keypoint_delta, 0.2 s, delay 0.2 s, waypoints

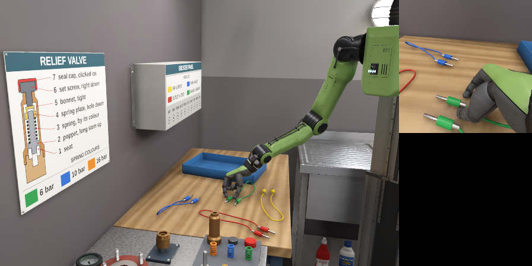R 138 584 1398, -18 89 -42, -87 5 49, 13, tips 15 27 124, 16 66 125, 6 44 74, -10 40 66. Base. Camera 599, 0 22 98, 100 -1 0

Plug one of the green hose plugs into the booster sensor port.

R501502501496501502505501497t500506500i500496500m500500499r500500501 B500500499
